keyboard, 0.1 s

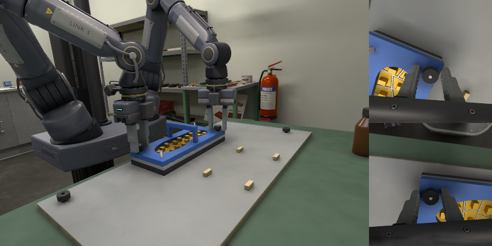R -130 200 561, 0 100 0, 46 0 89, 33. L 95 202 703, 0 100 0, 93 0 -36, 33. Base. Camera 266, -2 25 97, 100 6 0

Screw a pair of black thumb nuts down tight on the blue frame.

R> r1 q4 x33 L> r1 q4 x33
